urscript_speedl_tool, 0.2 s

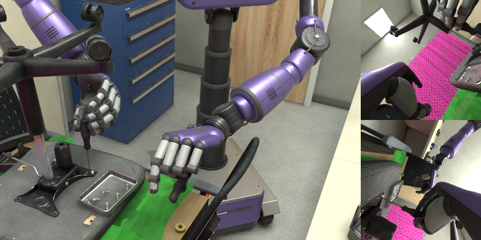R -285 687 1080, -24 21 -95, 97 -6 -25, 26, tips 25 56 218, 36 107 219, 7 108 219, -21 102 213, -48 106 191. L -24 759 866, -33 66 -68, 53 72 44, 45, tips 27 -33 218, 27 -132 220, 11 -76 130, -17 -70 116, -37 -68 104. Camera 1605, 1 52 86, 100 -2 0

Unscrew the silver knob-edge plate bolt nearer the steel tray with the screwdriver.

speedl(in_tool([0.006, 0.010, 0.000, 0.88, -0.04, 0.20]), a=5) # right
rq_move(239) # right
set_thumb([0.000, 0.000, 0.000]) # right
set_index([0.000, 0.000, 0.000]) # right
set_middle([0.000, 0.000, 0.000]) # right
set_ring([0.000, 0.000, 0.000]) # right
set_little([0.000, 0.000, 0.000]) # right
speedl(in_tool([0.000, 0.000, 0.000, 0.00, 0.00, 0.00]), a=5) # left
rq_move(187) # left
set_thumb([0.000, 0.000, 0.000]) # left
set_index([0.000, 0.000, 0.000]) # left
set_middle([0.000, 0.000, 0.000]) # left
set_ring([0.000, 0.000, 0.000]) # left
set_little([0.000, 0.000, 0.000]) # left
